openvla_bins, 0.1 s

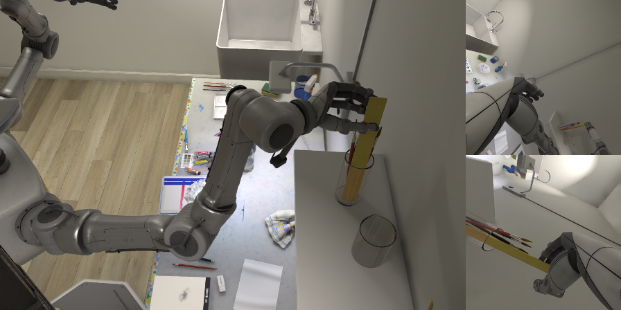R 268 -73 863, 97 22 10, 10 -72 69, 35, tips 14 25 134, 25 76 135, 7 76 135, -12 76 131. L -377 -427 1189, 68 53 -50, -70 26 -67, 104, tips 9 10 133, 25 -112 135, 7 -113 135, -11 -113 131. Camera 894, -1 -65 -76

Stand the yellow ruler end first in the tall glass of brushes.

120 126 128 128 128 128 84 128 128 128 128 128 128 128 128 128 128 128 128 128 128 128 128 128 128 255 128 128 128 128 128 128 128 128 128 128 128 128
